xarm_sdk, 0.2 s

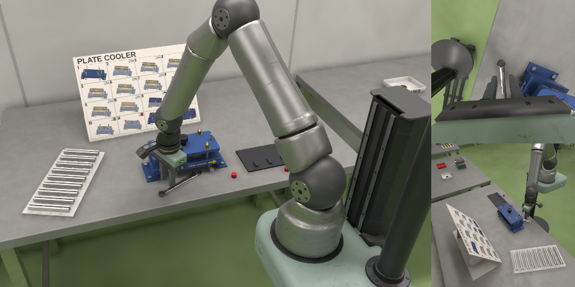R 275 -401 50, 4 -8 -100, 46 -89 9, 26. Camera 461 558 856, -27 -77 -57, -95 32 2
arm.set_servo_cartesian([274.8, -400.5, 49.7, 175.0, 0.1, 27.2])
arm.set_gripper_position(197)

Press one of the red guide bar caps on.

arm.set_servo_cartesian([275.8, -400.5, 37.7, 175.0, 0.1, 27.1])
